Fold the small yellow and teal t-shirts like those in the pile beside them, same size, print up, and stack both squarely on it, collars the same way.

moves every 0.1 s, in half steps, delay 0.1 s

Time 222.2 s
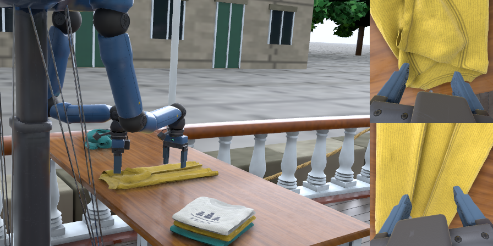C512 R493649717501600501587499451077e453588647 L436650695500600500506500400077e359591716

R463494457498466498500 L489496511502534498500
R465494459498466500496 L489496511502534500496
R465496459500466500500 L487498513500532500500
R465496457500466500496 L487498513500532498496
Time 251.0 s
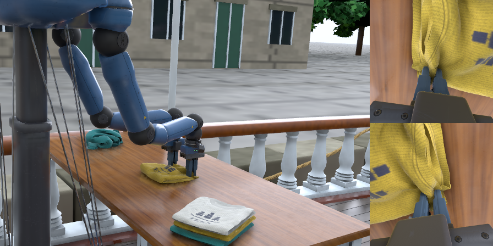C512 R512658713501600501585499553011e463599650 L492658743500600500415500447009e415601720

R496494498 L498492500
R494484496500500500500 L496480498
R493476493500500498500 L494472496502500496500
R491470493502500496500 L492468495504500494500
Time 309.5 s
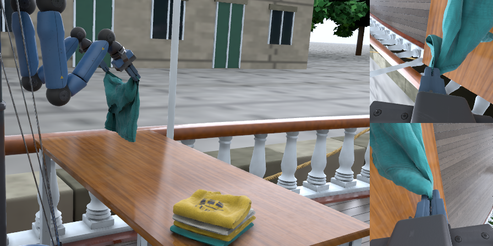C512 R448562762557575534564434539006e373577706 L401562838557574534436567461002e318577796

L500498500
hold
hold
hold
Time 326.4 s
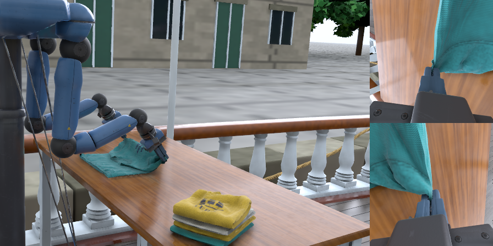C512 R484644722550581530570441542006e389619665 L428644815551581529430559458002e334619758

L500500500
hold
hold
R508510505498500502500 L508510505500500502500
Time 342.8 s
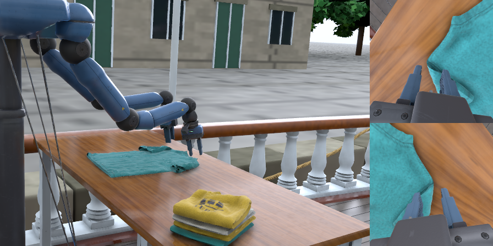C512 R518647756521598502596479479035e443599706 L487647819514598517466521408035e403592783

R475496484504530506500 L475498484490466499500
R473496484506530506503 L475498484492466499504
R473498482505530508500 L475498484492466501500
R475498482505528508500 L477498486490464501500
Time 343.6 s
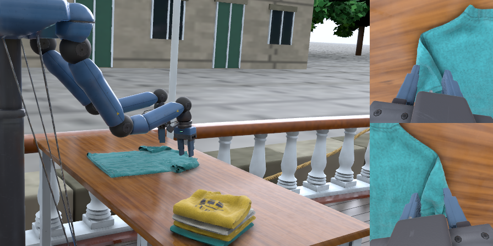C512 R507646748511599502577493437042e438605701 L476646812508599509519507402042e397598781

R473498486503530508500 L477498484490466499500
R475498486503528508500 L477498486490466501500
R481504488502524506500 L481504488494470504500
R485508489500522506500 L485508491496474504503
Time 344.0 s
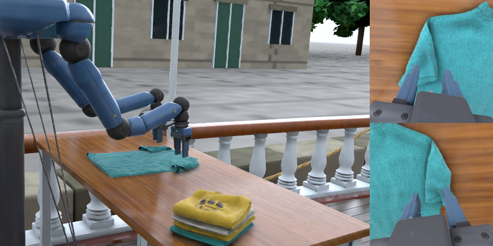C512 R501646745506600503562499421042e435607698 L471646809506600504544501410042e394601781

R487510491498522506500 L487510491496476504500
R489510493498522506500 L487510493496476504500
R487510493498520506500 L487510493496476506500
R487508493498518506500 L489510493496476506500
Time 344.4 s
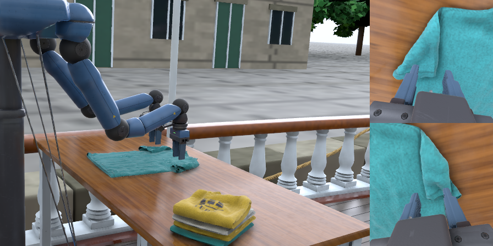C512 R498648743502600501548500412042e434608697 L468648807502600502560500420045e392602780

R492506495498512504500 L494506496498486502500
hold
L498498500500500500500
L500498500
L500500500
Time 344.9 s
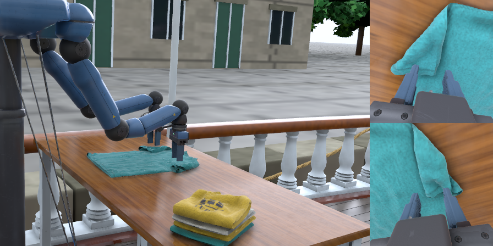C512 R497649743500600500541500409042e434608697 L467649806500600500567500426045e392602780

R500506500 L500506500
R500514500 L500514500
R498518500 L500518500
R500518500 L500518500
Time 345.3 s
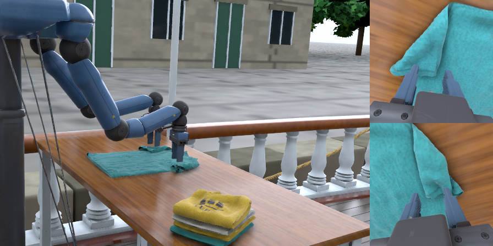C512 R497651743500600500541500409042e434608697 L467651806500600500567500426045e392602780

R500518500 L498518498
R500518500 L500518500
R500518500502500498500 L500516500
R498518500 L500516500
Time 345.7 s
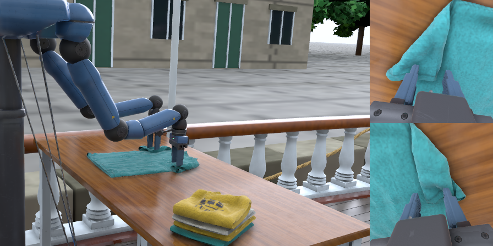C512 R497655743500600500541500409042e433608696 L467655806500600500567500426045e391603780

R498516500 L498518500
R500514500500498500497 L498516500500498502494
R502510498 L498510500
R502502496500500500492 L500502502500500500489
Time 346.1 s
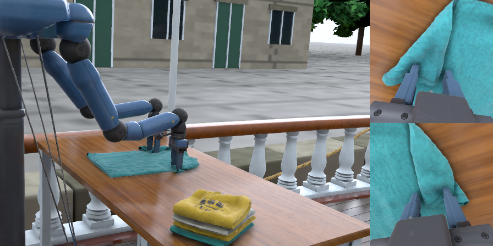C512 R497659743500600500542500409042e432609696 L467659806499600500567500426045e391603780

R502500496 L498500504
R500500496500500500494 L498498504500500498490
R500498496 L496498502
R502498496500500500495 L496500502500500500495
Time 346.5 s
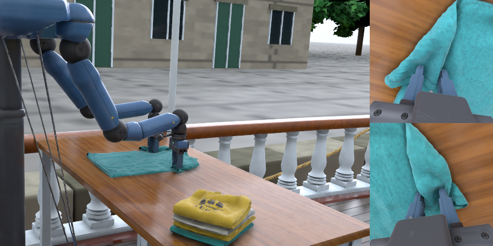C512 R497659742500600500542500409029e433609695 L466659807500600500567500426029e391603780

R502500496 L496500504
R502500496500500500495 L498500504500500500495
L498500504
R500500496500500500495 L496500502500500500495
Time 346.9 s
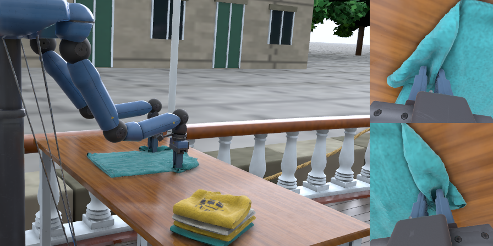C512 R498659741500600500542500409019e433609695 L466659807500600500567500426019e390603780

R500500496 L496500502
R502500496500500500493 L496500504500500500493
R502500494500500500493 L496500506500500500493
R503500492500500500495 L493500507
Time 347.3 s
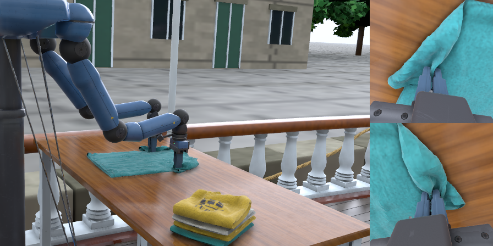C512 R498659740500600500542500409004e433609695 L465659808500600500567500426005e390604780

R502500494
hold
hold
hold
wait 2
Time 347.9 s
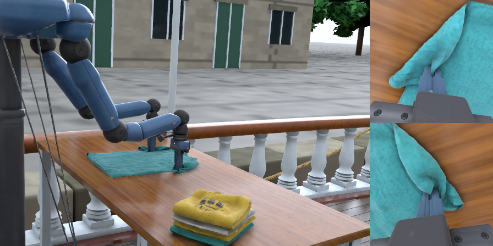C512 R499659739500600500542500409003e433609694 L464659809500600500567500426005e389604781

hold
hold
hold
L502500500
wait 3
R502490496500490500500 L500490504500514500500
R507480493500480500500 L497480510500526502500
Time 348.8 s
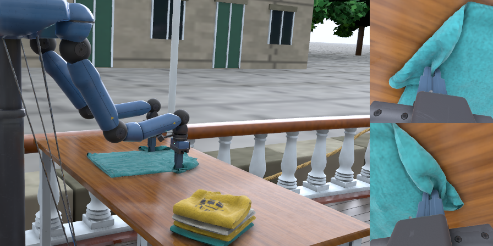C512 R499659739500600500542500409003e433609694 L464659809500600500567500426005e390604781

R509476491500476500500 L497476514498530502500
R507478489500476502500 L497478514498530500500
R509478489500476502500 L497480516498530500500
R511480487500474502500 L496480520498530502500
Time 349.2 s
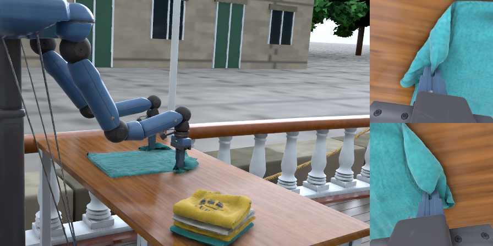C512 R500655737499600500557501418003e434609694 L464655812500600499550500413004e390603782

R513484485500474502500 L496482522498530502500
R513486483500476504500 L494486522498530502500
R513488483500476504500 L494490524496530502500
R516490481502476504500 L496490526496530502500
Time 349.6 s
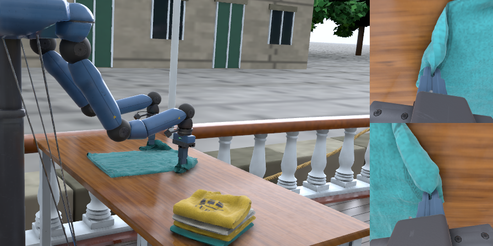C512 R503651734497600500571502430003e437607694 L463651816498600498529498404004e392601785

R516494481502476506500 L496494526496530502500
R514498481502474506500 L494498526496530502500
R516502481502474504500 L494500526496530502500
R516504481504476506500 L494502526494530502500
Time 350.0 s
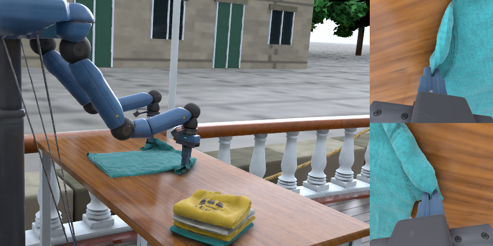C512 R506650730493600500583506445003e441606693 L462650822496600495506495400004e393599789

R514506481504476506500 L494506526494530502500
R513508483504476506500 L496510524494530500500
R513512485503476508500 L496512522492528499500
R511514485503476508500 L496514520492528501500
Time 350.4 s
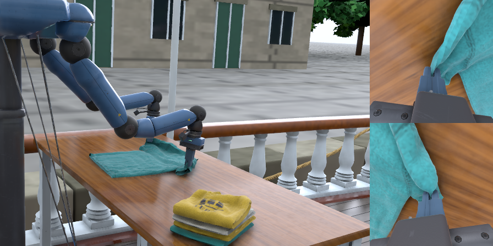C512 R510651726488599501592511462003e445604692 L461651827494599491483490402004e395595793

R511516487505476508500 L497516518492530501500
R509516489505476508500 L497518516490530501500
R507518491505476508500 L497518512490528501500
R505518492505478508500 L497516510492526499500
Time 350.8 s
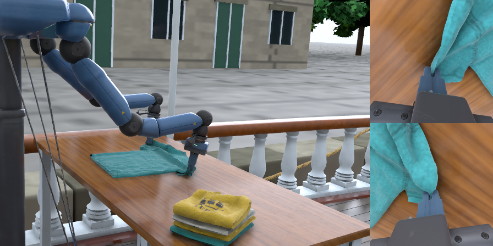C512 R512655723481598502596519480003e449601692 L460655831490598486461483409004e398590798

R502510494504486506500 L498510506494518500500
R502502498 L498502502498506500500
hold
hold
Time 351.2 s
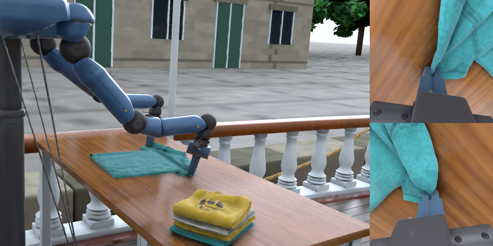C512 R513658722476597502597524491003e452598692 L460658833488598482450479416004e401587800

hold
R496500504 L502500496
R495500508500500498510 L507500493502500500509
R498500506499500490500 L506502494508502495500
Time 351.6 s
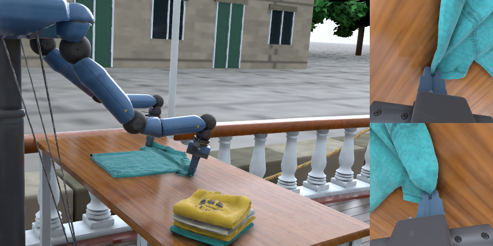C512 R512658723476597502597524491003e452598692 L460658832488598483450479416004e400587800

R500500502498500480523 L502502498513502489522
R500502500498498476500 L498502500515502489500
R500502500498498474500 L498502500517502489500
R500502500498500476500 L500504500519502487500
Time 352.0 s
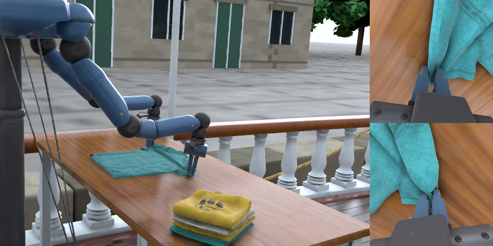C512 R512658723488599501599512491016e446603691 L461658832494599491448489415021e396593796

R502504500498500478500 L502504502519502487500
R512504503497500484500 L509502507513500491500
R522502504499500492500 L517502513506500494500
R528500506500500494500 L521500518504500496500
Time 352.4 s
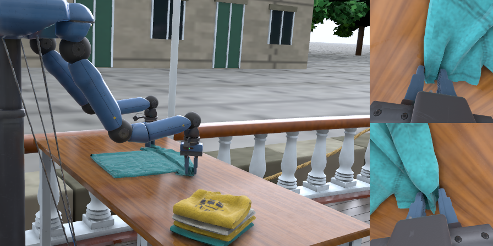C512 R513659723505600499599495491026e439608690 L461659833502600504447504415026e391600791

R528500506500500494500 L521500518506500496500
R524500504498500494500 L521500516506500496500
R524498504498500494500 L519498516504500496500
R526498504500500494500 L521496516504500496500
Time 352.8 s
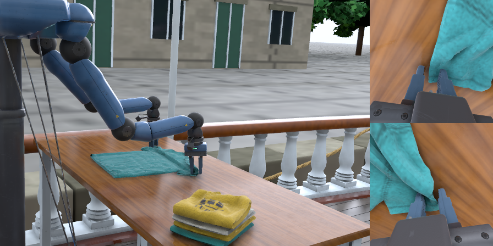C512 R519659725509600499599491491026e442606691 L466659836505600508447509416026e394597792

R526498504500500494500 L521500516506500496500
R526498506498500494500 L521500516506500496500
R526498506498500494500 L519498518504500496500
R526498504500500494500 L521498518504500496500
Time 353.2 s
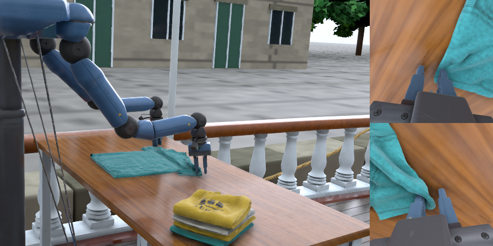C512 R525659726513599498599487491026e445603693 L471659840507599512447514416026e397594794

R522496504500500494500 L519496516504500496500
R506478502 L508478503
R490458503500500498500 L495458492
R482450503 L487450485
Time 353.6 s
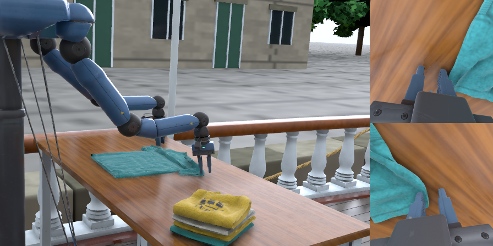C512 R529657727517599498598483491026e447602694 L474657843509599514448517417026e399591795

R482452501 L489452485
R490472501 L493472491
R498492500 L498492498
hold
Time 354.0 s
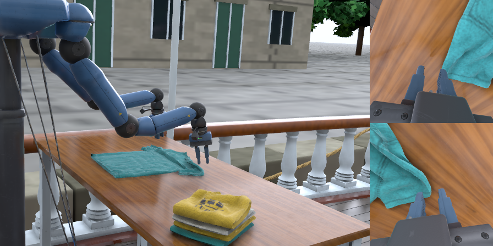C512 R526647727518598499598482491026e445603693 L472648840510598514448517417026e397594793

R500500500
R498500500500500500507 L500498500500500500507
R489500507502508500500 L499498488500492498500
R476500518506520500515 L499500468498480496515
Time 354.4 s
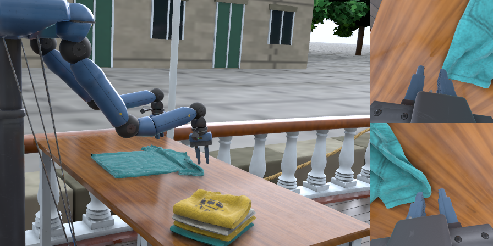C512 R526648727517598498598482491026e445603693 L472648840509599514447517417026e397594793

R468500526508528501500 L498502456496474494500
R464502527508530501515 L500502456494472494509
R464502527508528503500 L498502456494472496500
R466502527508528503507 L500502456494472494507
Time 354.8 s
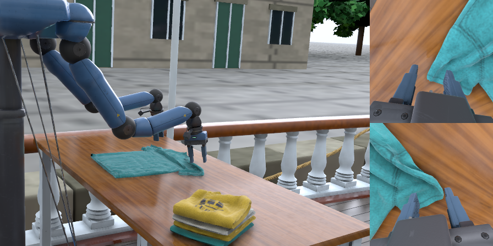C512 R520648732517599500595484472049e441605694 L472648832511598514464517408049e394598789

R466502527508528501500 L500502456494472494500
R466502527510528501508 L500502454494472494508
R466502527510530501500 L498502454494472494500
R466500527508530503507 L498502456494472496507
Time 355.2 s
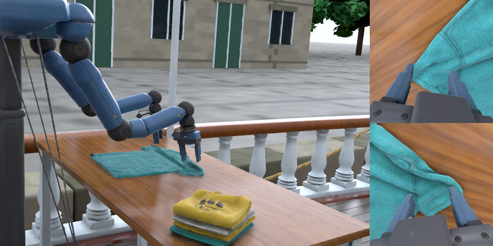C512 R512649738516599503586487451064e436608695 L472649822513598512486514402064e392602784

R464502527508528503500 L500500456494472496500
R466502527510528501508 L500502456494472494508
R466502527510528501500 L500502456494472494500
R466502525508528503507 L500500456494472494507
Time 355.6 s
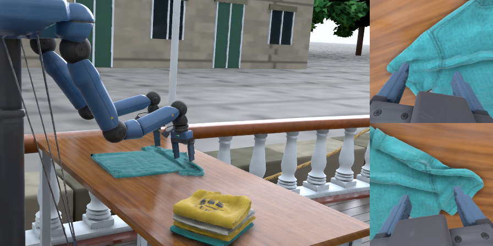C512 R504649744516598506573492432079e432609695 L472649812514598511508510401079e389605779

R466502527508528503500 L498502454494472494500
R468500528508530501508 L500502454494472494508
R466502527508530501500 L500502456494472496500
R466502525508528501500 L500502456494472496500
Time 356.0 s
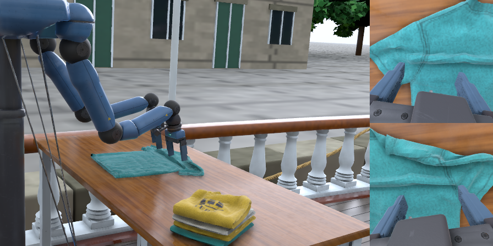C512 R497649750517598508556497417094e427611696 L472650802517598511530505405094e386607775

R472508520508520501500 L499508466496478496500
R483518509 L498518478
R490526501 L497526486
R492526499 L499528488
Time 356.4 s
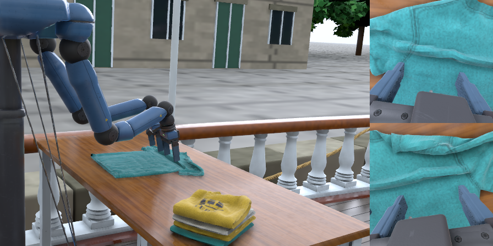C512 R491652754518598511543502410094e424612695 L471652794518598511544502410094e384609772

R492526499500500500500 L499526488
R492526499 L499526488
R502520502 L506520496500500498500
R519508508502500498500 L519506508502500496500
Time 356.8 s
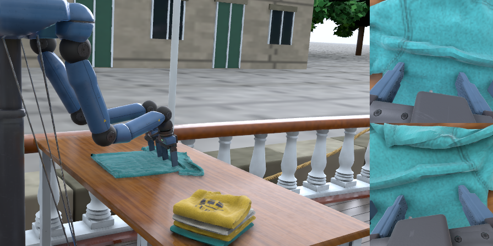C512 R489658754518598510543502410094e422613694 L471658792518598511544502410094e383609770

R531500515502500496500 L529500514502500496500
R533500515502500496500 L535500517502500496500
R535498515502500496500 L533498517502500496500
R533498513502500496500 L531498516502500496500
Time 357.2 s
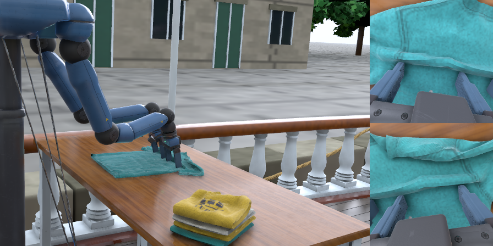C512 R495659757520597512543502410094e425612696 L477659794520597512544502410094e387607771

R533498515502500494500 L531498515502500496500
R531500515502500494500 L533498515502500496500
R533498515502500496500 L533500517502500494500
R533498513502500496500 L533498517502500494500
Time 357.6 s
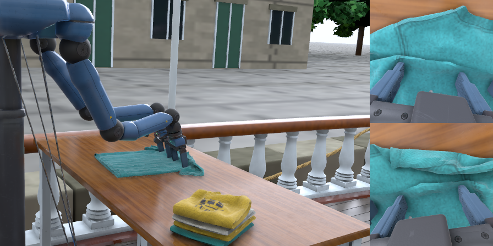C512 R502659760523596513543502410094e429609699 L484659798523596514544503410094e392603773

R533498515502500496500 L531498515502500496500
R533500515502500496500 L531500515502500496500
R531500513504500494500 L531498515504500494500
R531500511504500494500 L529498514504500494500
